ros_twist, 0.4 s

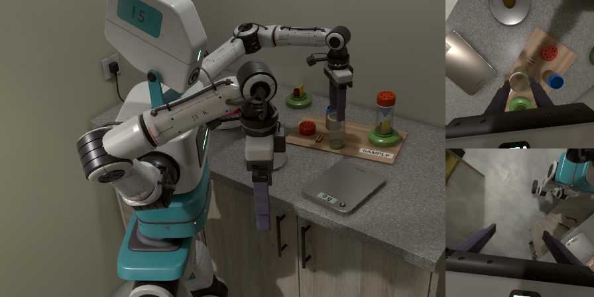R 324 -392 383, 0 0 -100, 0 100 0, 128. L 525 368 136, 0 0 -100, -28 96 0, 53. Base. Camera 386 -1257 1076, -13 83 -54, 99 9 -10

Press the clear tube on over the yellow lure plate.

right_twist: {linear: {x: 0.000, y: 0.000, z: 0.000}, angular: {x: 0.00, y: 0.00, z: 0.00}}
right_gripper: {position: 0.128}
left_twist: {linear: {x: -0.028, y: 0.020, z: 0.055}, angular: {x: 0.00, y: 0.00, z: 0.07}}
left_gripper: {position: 0.049}
cmd_vel: {linear: {x: 0.000, y: 0.000}, angular: {z: 0.000}}
